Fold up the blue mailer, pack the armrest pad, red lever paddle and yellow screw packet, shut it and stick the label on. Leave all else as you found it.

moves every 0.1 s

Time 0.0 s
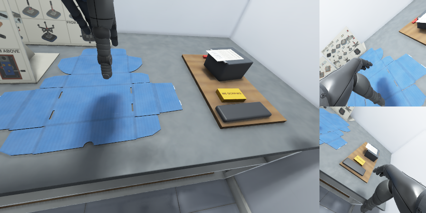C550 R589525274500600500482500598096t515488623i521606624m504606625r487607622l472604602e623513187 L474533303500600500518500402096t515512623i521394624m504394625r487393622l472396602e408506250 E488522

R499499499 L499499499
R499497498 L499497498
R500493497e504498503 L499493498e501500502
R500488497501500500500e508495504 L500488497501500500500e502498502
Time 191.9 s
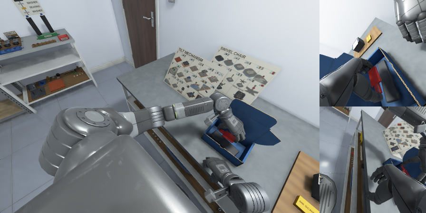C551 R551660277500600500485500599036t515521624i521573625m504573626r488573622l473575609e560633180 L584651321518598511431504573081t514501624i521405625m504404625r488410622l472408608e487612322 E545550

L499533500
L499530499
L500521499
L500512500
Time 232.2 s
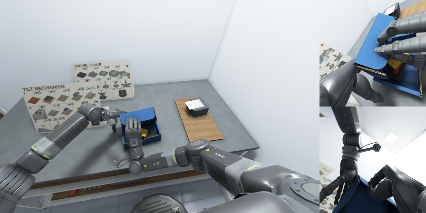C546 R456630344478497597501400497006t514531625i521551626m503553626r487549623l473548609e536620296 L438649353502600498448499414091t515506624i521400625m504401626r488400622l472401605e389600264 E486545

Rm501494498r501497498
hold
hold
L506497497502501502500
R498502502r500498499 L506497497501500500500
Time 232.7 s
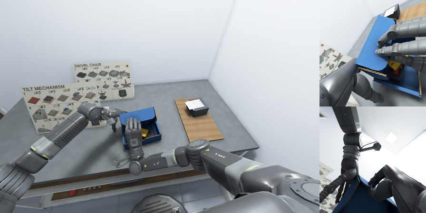C546 R456630344478497597501400497006t514531625i521551626m504553626r487549622l473548609e536620296 L439648352503600498448499414091t515506624i521400625m504401626r488400622l472401605e389600264 E486545

R499502501 L506497496500499498500
R499502500 L506498495499499496500
R500502500 L505498495498498495500
R500502499 L503499495497498494500
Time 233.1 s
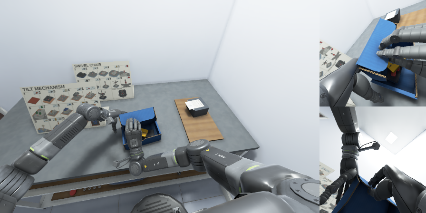C546 R456630343477498597501400498006t514532625i521552626m504554627r487549622l473548609e536620296 L440648351510599494450500413091t515506624i521400625m504401626r488400622l472401605e389601263 E486545

R501502499m501493497 L502499495497498494500
R501503499 L501500496497498494500
R501503499 L501501497498498495500
Rt502512497m500492496 L501500498498498496500
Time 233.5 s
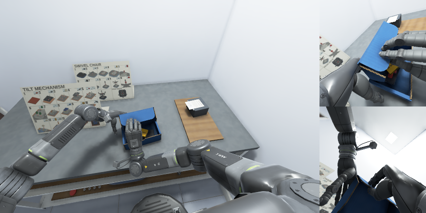C546 R456630342477498597501400498005t514533625i521552626m504554627r487549622l473548609e537620296 L441648349520597489453500412091t515506624i520398625m504401626r488400622l472401605e389602262 E486545

Li501503501
L501500499
Li501504501
hold
Rt502509497i500493497m501494497r501498499 Li501505501
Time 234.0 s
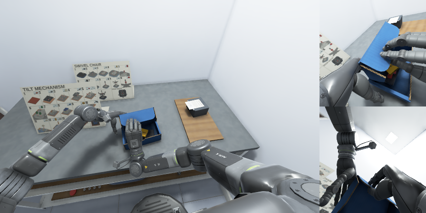C546 R456630342477498597501400498005t514533625i521552626m503553627r487549622l473548609e537620296 L441648349522597489454500411091t515506624i520398625m504401626r488400622l472401605e389602262 E486545

R501504500498500499500t501503499i500498499m500498499r500499500 Li502505501
R501505499498499499500t500499500i500501500m500501500r500501500l500501500
R502507498497498499500t500499500m500501500r500501500l500502500 L501499498i502505501
R503507497497498500500t500498500i499501500m500501500r500502499l500503500
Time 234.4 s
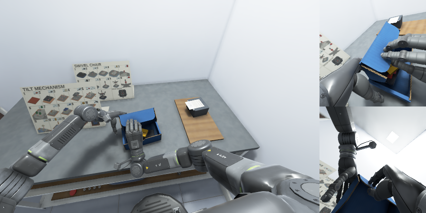C546 R456632341475500597500400500010t514531625i521556627m503557628r487551623l473549609e538620295 L441648349522597489454500411091t515506624i521399625m504401626r488400622l472401605e389602262 E486545

R503507496498498500500t500498500i499500499m500501499r500502500l500503500 Li501505501
R504507496499497499500t500495500i499505499m500505499r500503498l499507500 L501499497i501506501
R504507496498497499500t501491500i500512499m501507497r500519500l499517501
R504507496498497500500t501491500i500513497m501514497r501520498 L501499498500500500500
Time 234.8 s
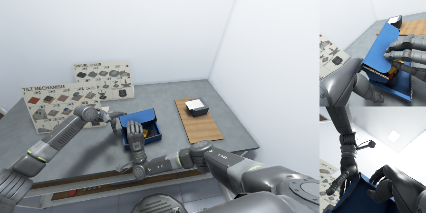C546 R457635340471502596499400502027t514525625i520566626m503566627r486563622l472562610e540621295 L441648348521597489454500411090t515506624i521401625m504401626r488400622l472401605e388602261 E486545

R504507495496498499500t501495500i501513497m501512497r502516499 L502499497i501504501
R505508493494498498500t500500499i501508497m501507497r501504500l500507499 L502499496501500501500
R505510488489499496500t500502499m501501498r500498501 L503499495502500503500i500503501
R506512485484499495500t500502500i500498500m501497499 L504499494502500504500i500502501
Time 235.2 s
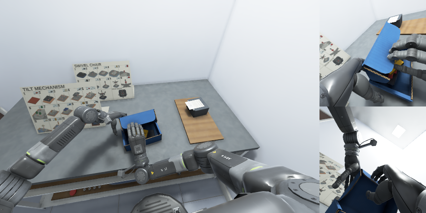C546 R459639336470515594495401514039t515523624i521577623m505577624r487573622l472571609e544622294 L441648347519598491455500411090t515506624i521402625m504401626r488400622l472401605e388602260 E486545

R506513485480500494500i500496501m500495500r500496500 L504499493502500505500i500502501
R506512488479500493500i500494502m500494500r500496499e516501499 L504500493503501506500i501502501
R504511490479500493500i500494502m500493500e513499500 L504501494503501507500
R503509491481500494500m499496501r500500499e511499500 L504501495503500507500
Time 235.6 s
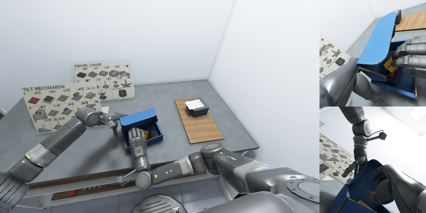C546 R460645331472545585486410542032t515524625i521571625m505571624r487569621l472572609e551623293 L442649345511599494455500411089t515506624i522402626m504401626r488400622l472401605e387603259 E486545

R503509492483500495500r500501500 L504501495504500508500
R503510494486500496500 L503501495504500508500i500499499
R502508495491500497500 L503500496503500506500i499498499
R502506497495500498500 L503500498502500504500i499497499
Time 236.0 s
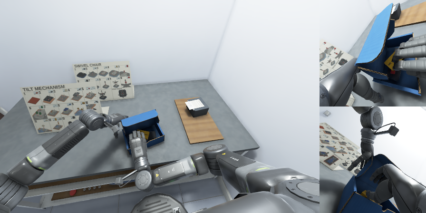C546 R461650328475560576481420557031t515524625i521569626m504570625r487570621l472572609e554623292 L442649344502600499455500411090t515506624i521402626m504401626r488400622l472401605e386603258 E486545

L502500499
Li500499500
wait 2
R501496499t500494500i500505500m500505501r500505500l500506500 L500501501499499497500
R502493498500500500500t500490500i500507500m500507501r500507500l500507500 L498502502497497493500
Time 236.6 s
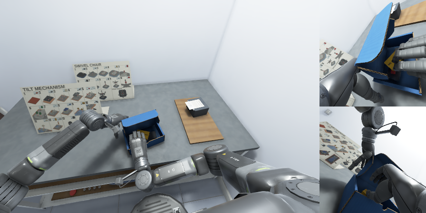C546 R461650328476561575481421558032t515523625i521570626m504570625r487571621l472573609e554623292 L443649344503600499455500411091t515506624i521400625m504401626r488400622l472401605e387603258 E486545

R503487497499500500500t500492500 L496504502494494488500
R504482495498499499500t500497500m500503500 L495506502493493485500e499501497
R507477491493497498500 L496507502495494488500
R510473489489495496500e517489511 L498509501497496493500
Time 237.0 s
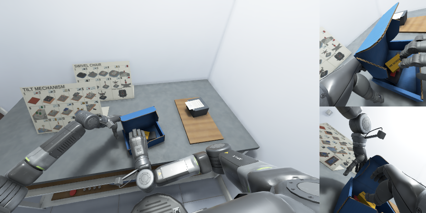C546 R463644326475566571478425562045t515516625i521576626m504576626r487577621l472578609e557622294 L441652345522597491463500407091t515506624i521400625m504401626r488400622l472401605e387604257 E486545

R513472488485494494500t500501500e517487514 L501510499
R514470489483494494500e514486514 L501510498
R512468492482496493500e507486514 L501509498
R508465496482498493500e497484516 L501506498
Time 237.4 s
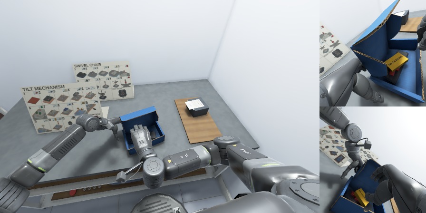C546 R468632321477583552467444576044t515517625i521576626m504576626r487577621l472578609e563616300 L441657344524597490465499407091t515506624i521400625m504401626r488400622l472401605e387606256 E486545

R506465500482499492500e488484518 L501504497
R504465503482500492500e483483519 L501504497
R501469509482500492500e480482519
R497473515482500492500 L501500499
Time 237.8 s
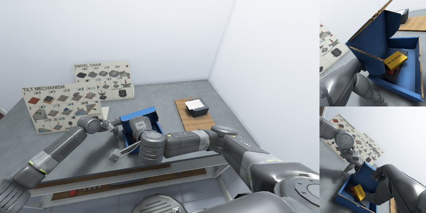C546 R470618322487595528462469587044t515517625i521576626m504576626r487577621l472578609e557609307 L442659344524597490465500407091t515506624i521400625m504401626r488400622l472401605e388606256 E486545

R494479523482500491500
R492484528483500492500
R490492531485500494500 L501499499
R488498533487500495500
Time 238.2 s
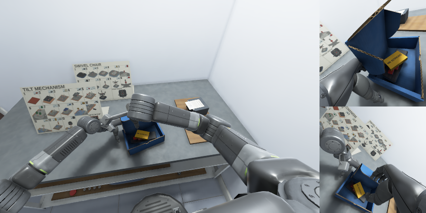C546 R467612332499600503459497591044t515517625i521576626m504576626r487577621l472578609e548601313 L442659344524597490465500407091t515506624i521400625m504401626r488400622l472401605e388607255 E486545

R487503533490499496500e488477513
R488505532492500496500e493470516
R491505526494501497500e495473513
R494503517496500499500e495484507
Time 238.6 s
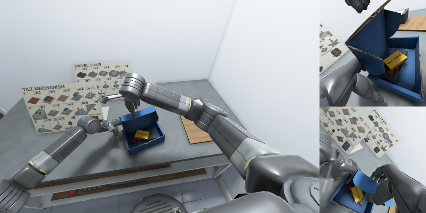C546 R462614345505599489460512591044t515517625i521576626m504576626r487577621l472578609e543590319 L442659343524597490465500407091t515506624i521400625m504401626r488400622l472401605e388607255 E486545

R498501508498500500500
hold
hold
R500501501 L501499499
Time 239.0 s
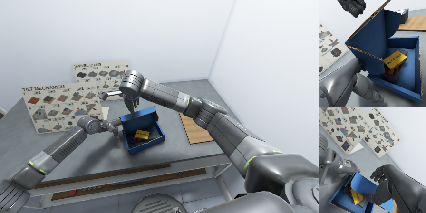C546 R461614347505599487459514590044t515517625i521576626m504576626r487577621l472578609e542589319 L442659343524597490465500407091t515506624i521400625m504401626r488400622l472401605e388607255 E486545

R499505503 L501499499
R500508501500499500500 L501499498
R502510498
R505511492
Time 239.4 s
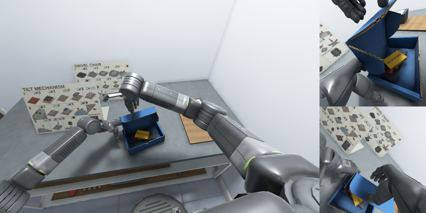C546 R460618348506599487459514590044t515517625i521576626m504576626r487577621l472578609e543590319 L442659343524597490465500407091t515506624i521400625m504401626r488400622l472401605e388607255 E486545

R507511487 L501499499500499500500
R508511485
R507512485501500500500
R507513485502500501500
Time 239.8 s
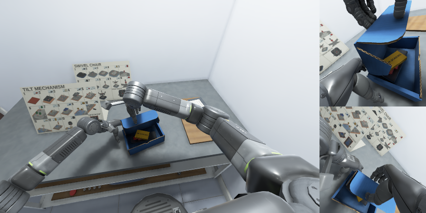C546 R463623342505599488459513590044t515518625i521576626m504577626r487577621l472578609e546595317 L442659343524597490465499406091t515506624i521400625m504401626r488400622l472401605e387607255 E486545

R507515486503500501500
R506516489506500503500 L501498499
R505518491509500504500t500501499 L502498498
R504519493510500504500
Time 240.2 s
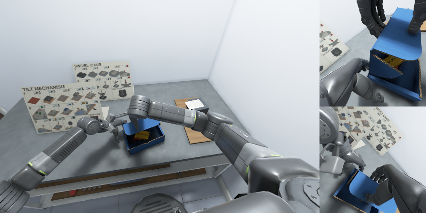C546 R465629338502600496459504591047t515515625i521577626m504577626r487577621l472578609e551600314 L442659343524597491465500406091t515506624i521400625m504401626r488400622l472401605e387607255 E486545

R503518495509500504500
R503519496508500504500i499499499m501499499 L501500499
R502519496508500504500t500504500
R502517496508500504500t500503500i500498500r500498500l500499500e510509492 L501499499
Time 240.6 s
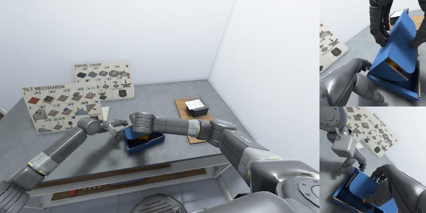C546 R465637337496600509459490591047t515514624i521576625m504576625r487577621l472578609e556606310 L442659342524597490465499406091t515506624i521400625m504401626r488400622l472401605e387607255 E486545

R502515496508500503500t501507500i500497500m500499500r500494500l500495500
R502512497506500503500t501509500i500496500
R502509498504500502500i500497500
R501505500502500501500r501500500
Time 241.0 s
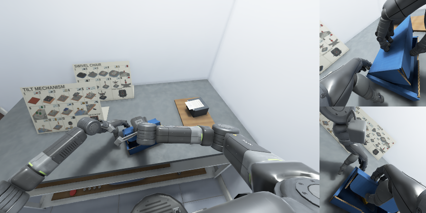C546 R466641336491598518459480589044t515516624i521574625m504576625r487572621l472574609e559609307 L442659343524597491465499406091t515506624i521400625m504401626r488400622l472401605e387607255 E486545

R501503501t501507499m499499500
hold
Rt501505499i500499500
Rt501504500i501500500m500500501r499500500
Rt501503500i500501500m500501501
Rt501502500
hold
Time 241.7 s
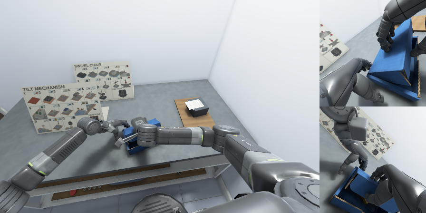C546 R466642336491598518459480589046t515515624i521575625m504576625r487573621l472574609e560609307 L442659342524597491465499406091t515506624i521400625m504401626r488400622l472401605e387607255 E486545

Rt500502500r500501500
hold
Rt500504500
Rt500506499
R501502500502500501500t500507499i500499500m500499500
R501504499504500502500
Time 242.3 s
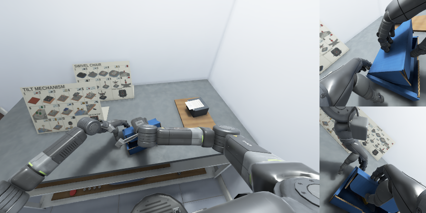C546 R466642336490597520459478589046t515515624i521576625m504577625r487574621l472574609e560609307 L442659342524597491465499406091t515506624i521400625m504401626r488400622l472401605e387607255 E486545

R502508497507500503500i500498500
R504511495511501504500
R504513493513501505500t500504500
R504514493512500506500i500499500
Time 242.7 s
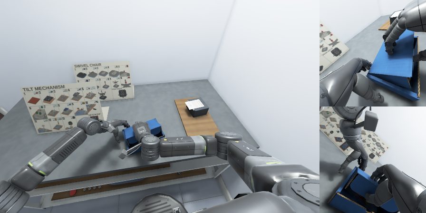C546 R467646334484592535462462584045t515516624i521575625m504576625r487574621l472574609e563614302 L442659343524597491465499406091t515506624i521400625m504401626r488400622l472401605e387607255 E486545

R504512494510500505500t500503500
R503508496508500504500
R502505498505500502500t500503500i500499500
Rt501504500
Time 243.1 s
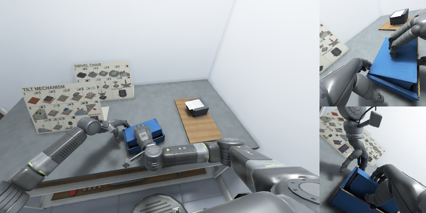C546 R467649332480588544464452580047t515515624i521576625m504577626r487574621l472574609e566617298 L442659342524597491465499406091t515506624i521400625m504401626r488400622l472401605e387607255 E486545

R501501500i500498500
Rt500506499
Ri500497500
R501500500499500500500
R501500498497500499500m500497499
R502500497494500497500e498495506
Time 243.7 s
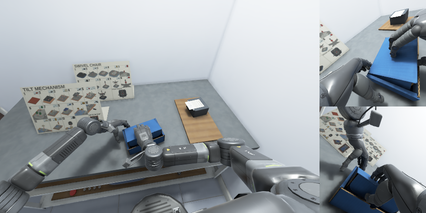C546 R467649332480588542463453580047t515516624i521577626m504578626r487575621l472574609e566617298 L442659342524597491465499406091t515506624i521400625m504401626r488400622l472401605e387607255 E486545

R503500495491500496500
R503500495488500495500i500496499
R503502495486500494500t500507499i500495499m500495499
R502503496486500493500
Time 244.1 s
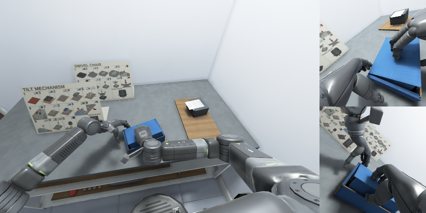C546 R469650330487595528460469587046t515517624i521576625m503579625r487574621l472574609e565615300 L442659342524597490465499406091t515506624i521400625m504401626r488400622l472401605e387607255 E486545

R501504497485500493500t501506500m501496500
R501505498485500493500t501505500i500496500m501496500l500499500
R500506500485500493500t501503500i500498500l500498500e490492510
R500506500487500494500t500501500i500498500m500496499l500497500
